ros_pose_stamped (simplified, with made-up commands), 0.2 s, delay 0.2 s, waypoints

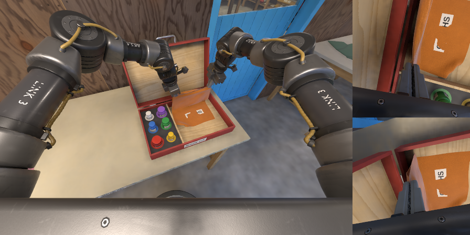R 733 -196 164, 17 15 -97, -92 -34 -21, 2. L 659 4 165, 28 -18 -94, -92 -34 -21, 2. Base. Head 0 54. Camera 124 0 679, 59 0 -81, 0 -100 0
right_pose: {position: {x: 0.7331, y: -0.1957, z: 0.1643}, orientation: {x: -0.818, y: 0.564, z: -0.025, w: 0.112}}
right_gripper: {position: 0.0019}
left_pose: {position: {x: 0.6588, y: 0.0045, z: 0.1654}, orientation: {x: -0.801, y: 0.574, z: -0.169, w: 0.011}}
left_gripper: {position: 0.0023}
base: {forward: 0.0000, left: 0.0000, turn_left: 0.000}
head: {pan: -0.001, tilt: 0.943}

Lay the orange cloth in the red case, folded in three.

right_pose: {position: {x: 0.7293, y: -0.1968, z: 0.1611}, orientation: {x: -0.817, y: 0.565, z: -0.025, w: 0.112}}
right_gripper: {position: 0.0000}
left_pose: {position: {x: 0.6550, y: 0.0034, z: 0.1622}, orientation: {x: -0.801, y: 0.574, z: -0.169, w: 0.011}}
left_gripper: {position: 0.0056}
base: {forward: 0.0000, left: 0.0000, turn_left: -0.001}
head: {pan: 0.002, tilt: 0.937}
